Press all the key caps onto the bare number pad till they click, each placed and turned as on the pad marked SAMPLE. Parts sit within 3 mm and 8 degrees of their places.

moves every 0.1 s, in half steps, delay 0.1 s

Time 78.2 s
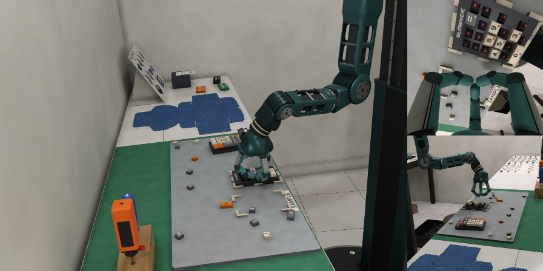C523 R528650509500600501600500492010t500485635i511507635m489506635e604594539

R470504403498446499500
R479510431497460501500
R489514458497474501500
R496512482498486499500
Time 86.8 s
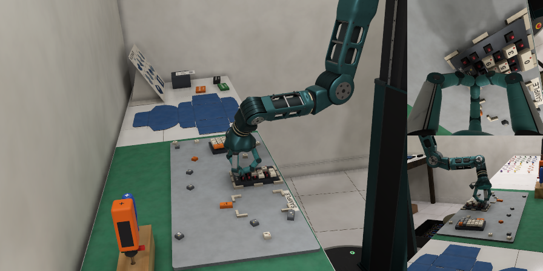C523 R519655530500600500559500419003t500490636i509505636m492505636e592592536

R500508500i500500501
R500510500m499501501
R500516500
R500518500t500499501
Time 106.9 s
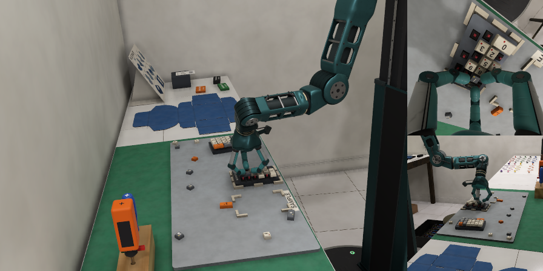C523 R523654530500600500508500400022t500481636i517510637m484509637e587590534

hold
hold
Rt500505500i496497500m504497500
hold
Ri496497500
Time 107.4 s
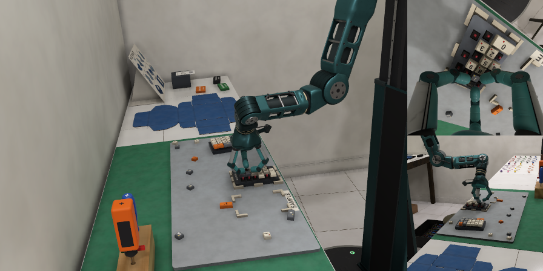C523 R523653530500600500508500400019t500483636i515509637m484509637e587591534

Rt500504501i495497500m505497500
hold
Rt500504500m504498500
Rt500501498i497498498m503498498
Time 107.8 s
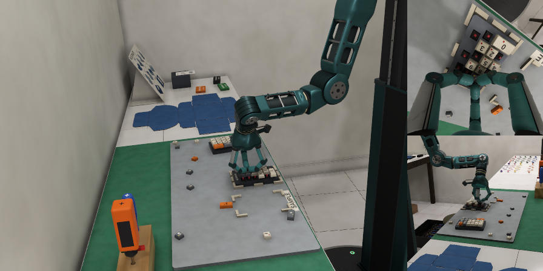C523 R523653530500600500508500400008t500488637i510506637m489506637e587590534

Rt500502500i499499500m501499500
R500502500t500501500
hold
R500504500
R500504500
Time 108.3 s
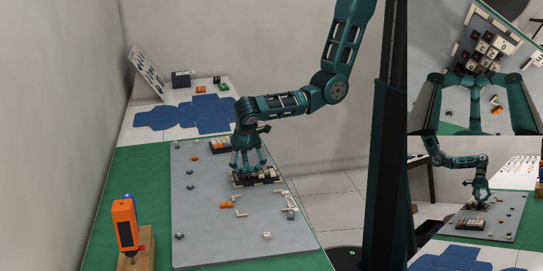C523 R523654530500600500508500400004t500490636i509505637m491505637e587590534

R500508500
R500512500
R500514500
R500516500
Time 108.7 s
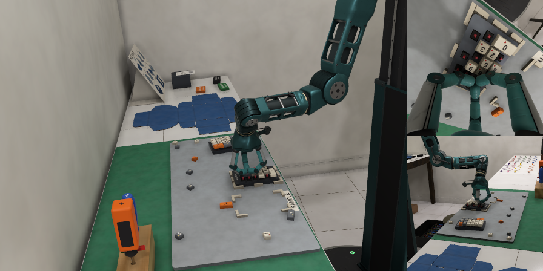C523 R523655530500600500508500400004t500490636i509505636m491505637e587590534

R500516500
R500516500
hold
Rt500499501m500500501
Rt500501500i498499499m502499499
R505508493501496498500t500503498i495497497m505497497
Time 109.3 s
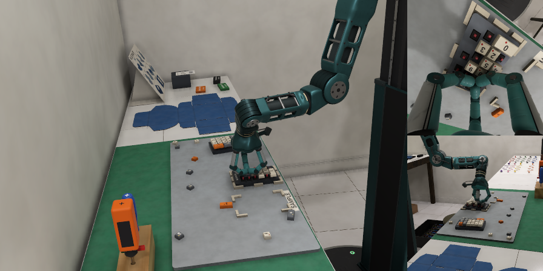C523 R523655530499600500508500400003t500490635i509505635m491505635e587590534

R510494476501492498500t500504498m506497496
R522482448500482500500t500502499i497498498m503498498
R534472421500472500500t500496501i503502500m497502500
R546474399500464500500t500489502i509505502m491505502
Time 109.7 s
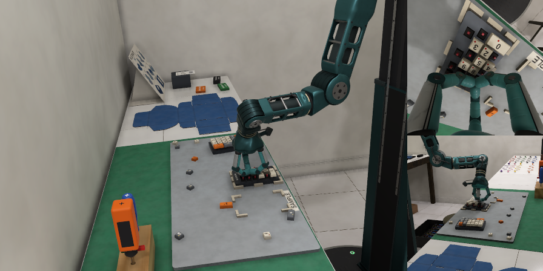C523 R525654525500600500514500401000t500492634i507504634m493504634e589591533

R551480382500458500500t500488503i511507503m489506502
R556486375501454498500t500491501
R555492371499452497500m495503501
R552498376498456499500
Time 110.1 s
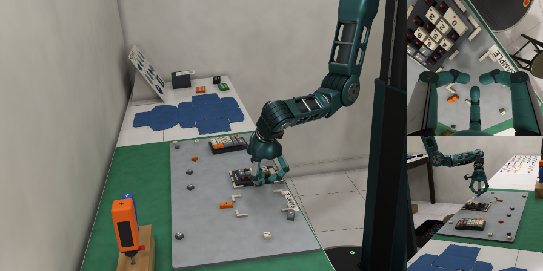C523 R536650502500600501542501409022t500480637i516509636m484509636e594591528

R546504391498462499500
R536508415498470499500
R524514443496478499500
R513514469498488499500
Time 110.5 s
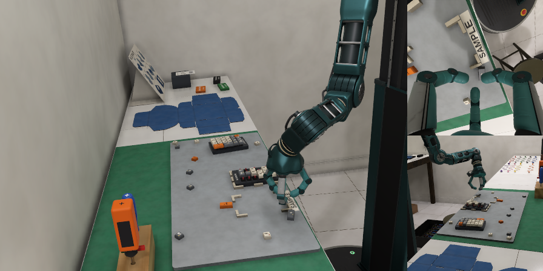C523 R545650480500600501565501424026t500478636i518511637m482510636e595590520

R505510487
hold
hold
R500500500
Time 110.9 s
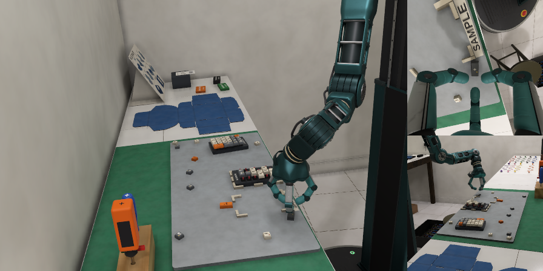C523 R547652476500600501569501428026t500478636i518511637m482510636e595589518

hold
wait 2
R498520499
R498540499
R500544500
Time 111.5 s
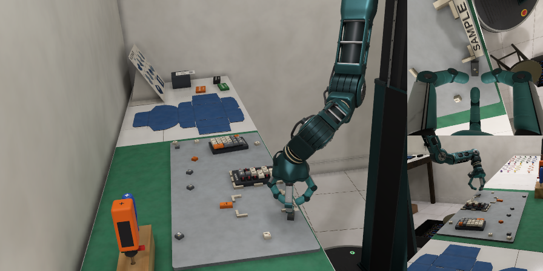C523 R547654476500600500569500428026t500478636i518511637m482510636e595589518

R500534500
R500522500
R500512500
hold
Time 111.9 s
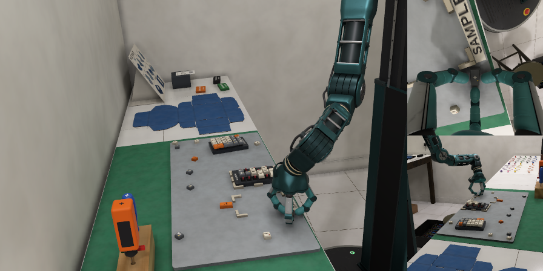C523 R547661476500600500569500428026t500478636i518511637m482510636e594589517

hold
hold
Rt500506500i495497500m504498500
hold
Rm504497500
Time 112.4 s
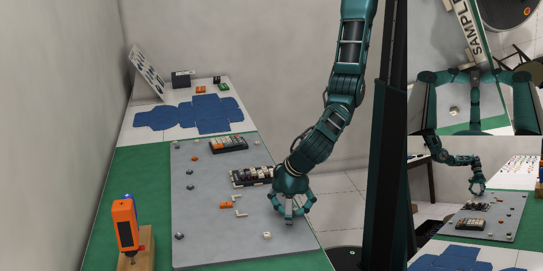C523 R547662476500600500569500428024t500479636i518510637m482510636e594589517

Rt500499500i499499499m504497500
Rm504497500
Rt500501499i498499498m501500499
Rt500503498i495497497m502499498
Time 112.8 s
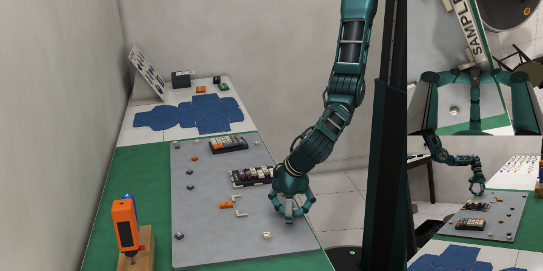C523 R547661476500600500569500428018t500481637i516509637m487508637e594589517

Rt500505497i493496496m504498496
Rm504498497
hold
hold
R498488506500512500500t500505497
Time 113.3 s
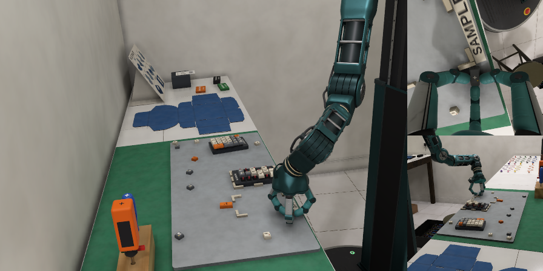C523 R547662476500600500569500428017t500481637i516509637m488507636e594589517

R497474514498526499500
R493466532493548502500i493496495
R492468552488566504500t500506496i492495494m504498498
R489472562476582509500i491495494m504498498
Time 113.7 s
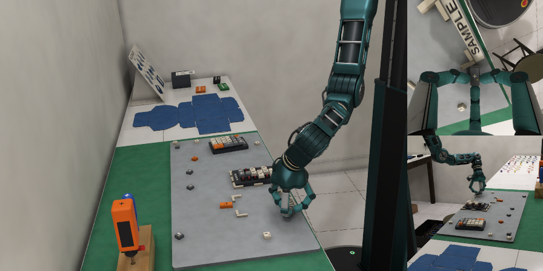C523 R546657478499600498555499416017t500481637i516509637m488507635e594589518

R487476561464588511500
R489482557459592513500
R491488550459592513500
R492492546461594510500
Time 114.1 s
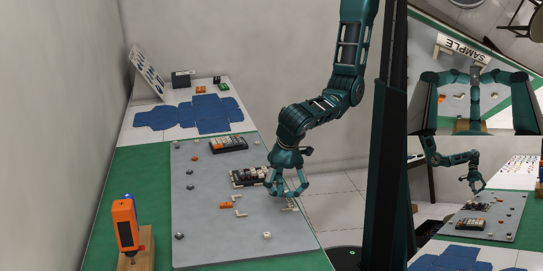C523 R543652490485597480498479402017t500481637i516509637m488507635e599593531

R493492544465594505500
R492492542468596500500
R493494538470598494500
R491496537472598488500
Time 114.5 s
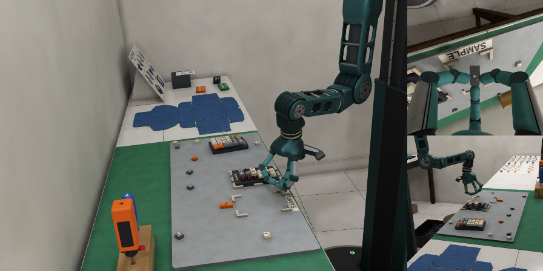C523 R541650499464589473440455433017t500481637i516509637m488507635e606594539

R491496537476598485500
R489494538477598479500t500507495i490495493m504498499
R489494538479598476500
R488494540482596473500
